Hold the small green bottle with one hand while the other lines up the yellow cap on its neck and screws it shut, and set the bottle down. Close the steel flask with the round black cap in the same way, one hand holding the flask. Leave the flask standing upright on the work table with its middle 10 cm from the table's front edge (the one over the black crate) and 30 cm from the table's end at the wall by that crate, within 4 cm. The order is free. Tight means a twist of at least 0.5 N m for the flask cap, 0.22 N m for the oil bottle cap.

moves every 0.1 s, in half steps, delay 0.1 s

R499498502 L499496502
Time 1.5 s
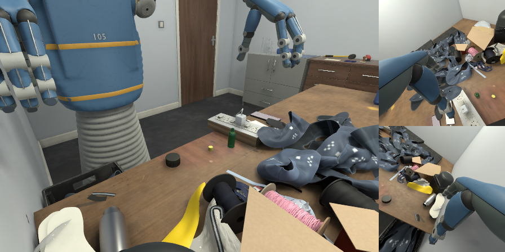C527 R418526350500600500564500424154t526483696i537667699m507668700r478668694e352370420 L563523428500600500436500576154t526517696i537333698m507332700r478331694e493382519

Li499500500m500503500
L498496501i496500500m500531498r500517502
Li493500499m501570477r500566490
Li491500499m503586440r502594454
R496496501 Lm503563432r504581417
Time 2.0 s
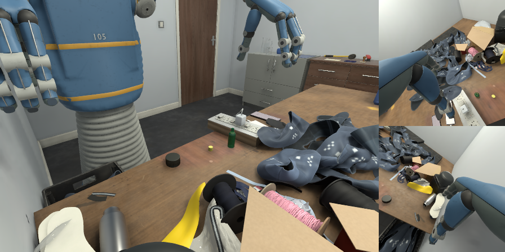C527 R418526350500600500564500424154t526483696i537667699m507668700r478668694e352370420 L563523428500600500436500576132t526517696i532334698m508385688r478376691e493382518

Lm503527451r504538425
hold
Lm500502490
Lm500500493
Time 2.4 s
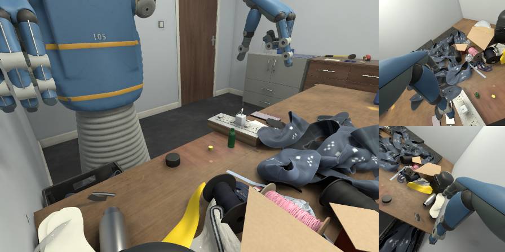C527 R418526350500600500564500424154t526483696i537667699m507668700r478668694e352370420 L563523428500600500435500576110t526518696i527333697m511429627r482436609e493382518

hold
Lm500500498
Ri501500500m501500500r500484502
Ri503500500m502500500r500434490
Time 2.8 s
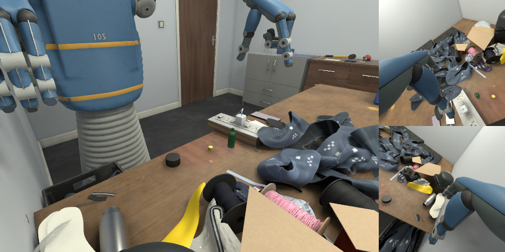C527 R418526350500600500564500424154t526483696i537667699m507668700r478668694e352370420 L563523428500600500436500576110t526518696i527333697m511430620r482436607e493382518

Ri504500500m503500500r502406454
Rm503500500r504419417
Ri502501500r504462425
hold
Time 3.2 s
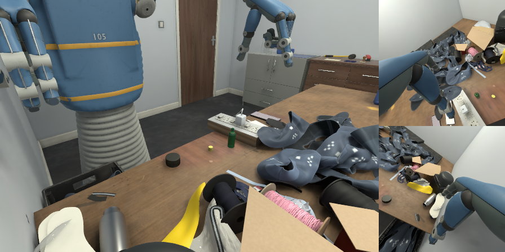C527 R418526350500600500564500423154t526483696i541667699m510668700r481566631e352370420 L563523428500600500436500576110t526518696i527333697m510430620r482436607e493382518

Rr500500488
hold
Rt500501500i500496501m500499500 Lt500499500i500504501
R508502508501504496500t500509502i500488501m500491500 L489508499500504500500t500491502i500517502
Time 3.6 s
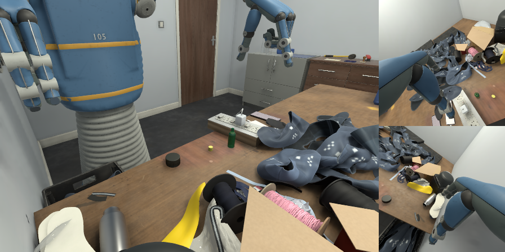C527 R418526350500600500564500423154t526482696i542668698m511668700r481564607e352370420 L563523428500600500436500576110t526518696i527333697m510430620r482436607e493382518

R524510518502510493500t500513502i500486501m500488500 L477524494500510500500t500487502i500519502
R546522537503518487500t500514502i500488500m500488500 L458550485498520499500t500486502i500515501
R567530552503526482500i500489500m500488500 L444572478498528499500i499512500
R580538563504530476500i500489500m500488500 L432588473498534499500i499512500
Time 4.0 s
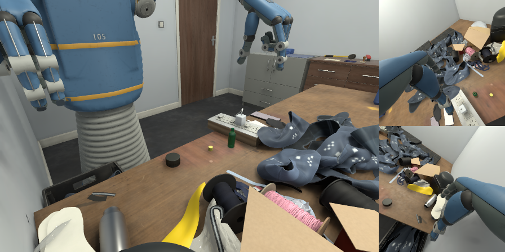C527 R421528352504600501560499420135t526493698i542653700m511657700r481564607e356371421 L560527427500600500440500580090t526507698i527352700m510430620r482436607e496384518

R587540567505532474500t500501498i500489500m500488500 L427596471498538501500t500499498i500511500
R588544569505532474500t500502498i500490500m500488500 L424596467496538501500t500498498i500505500
R589546566505532474500t500508499i500496500m500495500 L422596466496538501500t500492499i500504500
R590546568504530472500t500511500i500497500m500495500 L422596468494538502500t500489500
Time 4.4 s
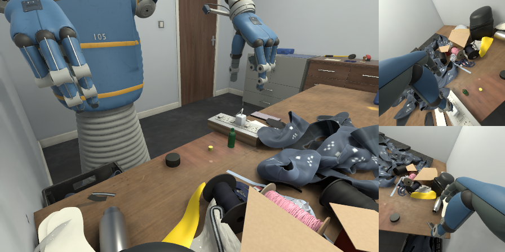C527 R439536365520598501541493409113t527500698i541638700m511640700r481564607e378377428 L547546421501600500461501592076t527500698i526365700m510430620r482436607e508397516

R588548569504528472500t500511500m500497500e584560495 L420596468494538502500t500489500
R588548569504526470500t500502500i500497500r500500499e561566458 L422596468494538502500t500489500
R588548569504524470500t500511500i500492500m500492499r500501496e547574431 L422596466494538502500t500494500i501509500m500500498r500500498
R587550567506522469500t500501500i500499500m500499500r501500500e542584413 L422596466494538502500t500498500i500501500m501500500r500500499
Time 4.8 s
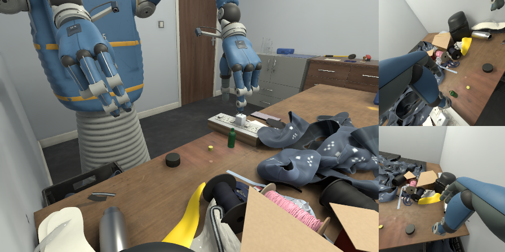C527 R454543375534594498524489404100t527511698i541636700m511637700r481564607e388384430 L536561416501600499480502598063t527488698i526367700m510430620r482436607e516408514

R587550567506520469500t500513500i500495500m500494500r500500498e548594420 L422598468494538502500t500495500i501504500m500500499
R589552566506518469500t500498500i500504500m501504501r500500502e548608414 L434594473494532502500t500498500i500495500m500500501r500500501
R589552566505516467500e552620421 L451592481494524502500
R587552565505514467500r500500502e544632415 L470588490
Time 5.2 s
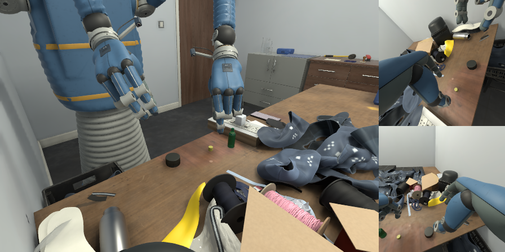C527 R472553388551586493507488401089t527518698i541633700m511633700r482565605e400403416 L522580409500600498504502600057t527482698i527370700m511430619r482436606e527430511

R583550560505512467500e545636431 L484588496496506501500
R570542551504510472500e531628433 L492580500
R555532539504506476500e523606450 L494564500
R534518524e514572467 L496542501
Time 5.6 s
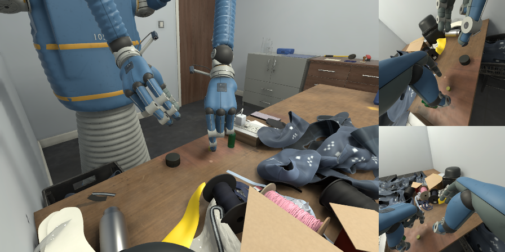C527 R486560397563577490497489401096t527514698i541635700m511636700r482565607e406419409 L520594408500600497509503600058t527483698i527368700m511430620r482436607e529441509

R515506510502500491500
hold
R498498501501498498500
R496498499
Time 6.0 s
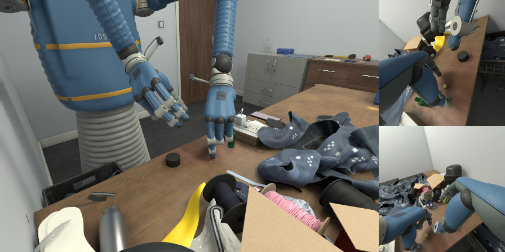C527 R491562400567573489494490401096t527514698i541635700m511636700r482565607e408427406 L520599408499600496509504600058t527483698i527368700m511430620r482436607e530446508

hold
hold
hold
R496494501 L496494499
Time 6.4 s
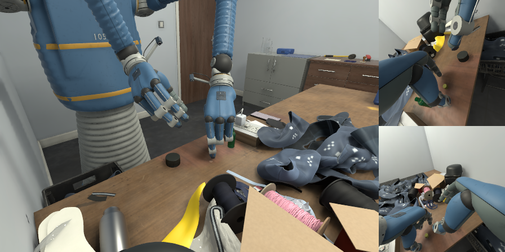C527 R490563400567573490495490401096t527514698i541635700m511636700r482565607e408428406 L520599408499600496509504600058t527483698i527368700m511430620r482436607e530446508

L494492500
R496494501
hold
hold
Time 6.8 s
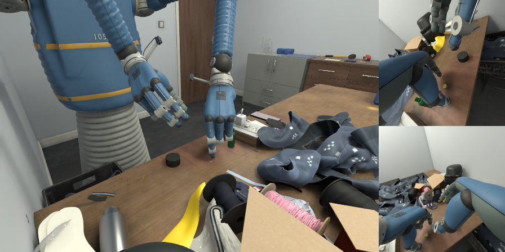C527 R490562400568573490495490401096t527514698i541635700m511636700r482565607e408427406 L520599408499600496508504600058t527483698i527368700m511430620r482436607e530446508

Lt500498500i500502500
L494500502t500491499i500511496
L493502504t500488494i500512494
L491506507t501489491i502512489
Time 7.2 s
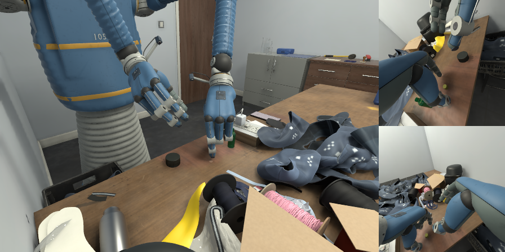C527 R490562400567573490495490401096t527514698i541635700m511636700r482565607e408427406 L519599408499600496509504600050t527478698i527375698m511430620r482436607e530446508

L493508506t502491486i504512482
L493510504i503510485
L494510502t500499497i502509491
L496510501t500496494i501508498
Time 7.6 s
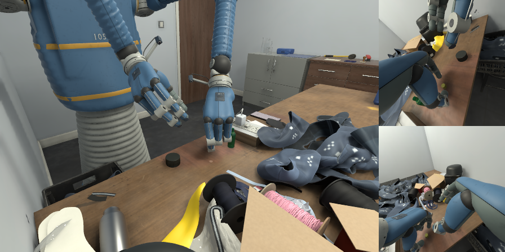C527 R490562400567573490495490401096t527514698i541635700m511636700r482565607e408427406 L519601409499600496509504600031t529466684i530390680m511430620r482436607e530447508

L496510501t501488492i501505500
L496512501i500503500
L496512501t501491496i500501500
L498510501t500505502i500502499r500500499
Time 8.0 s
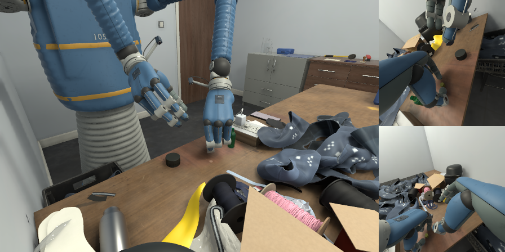C527 R490562400567573490495490401096t527514698i541635700m511636700r482565607e408427406 L519604409499600496509504600017t529455676i531396678m511430620r482436607e530450507

L498510501t500498500i500501500r499500500
L496510501
L496510501
L496510501r501500500
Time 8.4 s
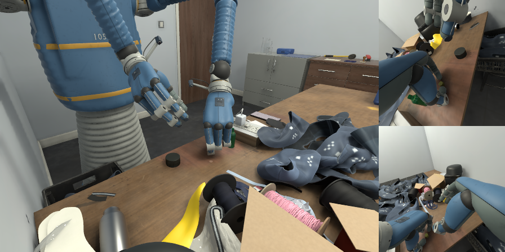C527 R490562400567573490495490401096t527514698i541635700m511636700r482565607e408427406 L519606409499600496509504600015t530454676i531397678m511430620r481436606e531452507

L496510499r501500500
L496496501
hold
hold
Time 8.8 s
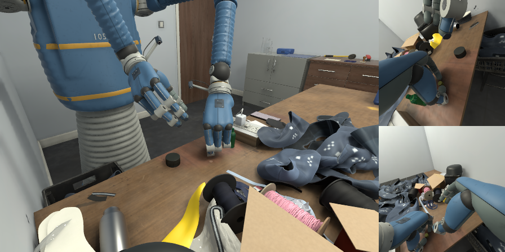C527 R490562400568573490495490401096t527514698i541635700m511636700r482565607e408427406 L519607409499600496508504600013t529453676i531397678m511430620r482435607e531452507

hold
hold
hold
Rt500506500i500494500m500494500 L498496499t500496500i501505500
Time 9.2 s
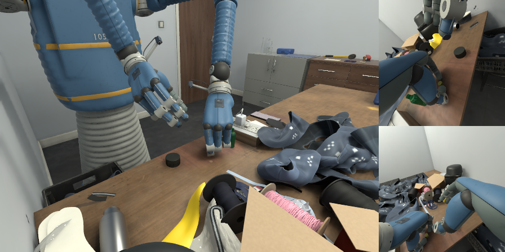C527 R490562400567573490495490401096t527514698i541635700m511636700r482565607e408427406 L519607409499600496508504600013t530453676i531397678m511430620r482435607e531452507

Rt500512500i500488500m500488500
Rt500512500m500488500 Lt500496500
Rt500510500i500488500m500487500 Lt500497500i500505500
Rt500509500i500495500m500494500
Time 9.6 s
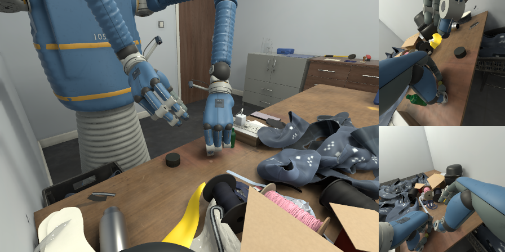C527 R490562400567573490495490401074t527525698i541624700m511625700r482565607e408427406 L519607409499600496509504600007t530449676i532402678m511430620r482435607e531452507

Rt500508500i500495500m500494500 Lt500498500i500505500
Rt500500499m500497499 Lt500497500i501505500
Rt500509498i500491499m499491498r500500497 Lt500497500i501505500
Rt500502499i500498499m500498499r500500499 Lt500500499i500501499
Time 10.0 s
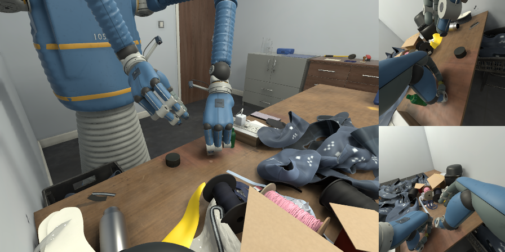C527 R490562400568573490495490401060t527532698i541618700m511618700r482565607e408427406 L519607409499600496508504600003t530447676i532406679m511430620r482435607e531452507

Rt501514499i500494499m500494499r500500497 L496494501t500498498i500502498m500500497r500500497
Rt500498501i500503501m500503501r500500502 L496484499500496500500t501495497i501504497m500501495r500500495
Ri500502501 L496468499500490500500t501494498i501505498m500501495
L495446497500484500500t501493498i501506498m500500495r500500495
